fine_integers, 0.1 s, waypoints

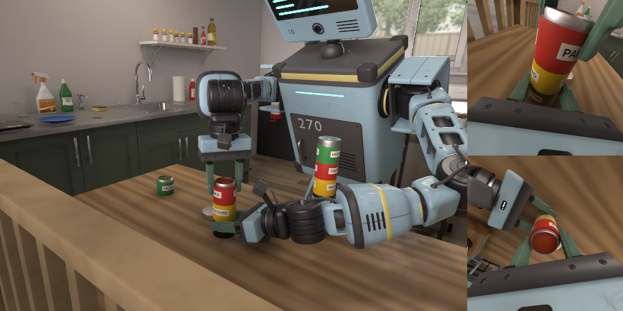R 575 37 968, -2 -1 -100, 88 -47 -1, 52. L 576 37 883, 23 -93 -29, -97 -25 2, 53. Base. Camera 1002 526 1236, -65 -70 -28, -74 68 2
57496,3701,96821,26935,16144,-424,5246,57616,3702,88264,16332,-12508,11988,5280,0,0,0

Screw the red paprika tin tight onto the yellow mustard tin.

57816,3714,96665,30691,5925,-115,4117,57512,3695,87636,16387,-12670,11902,4105,-74,-31,0
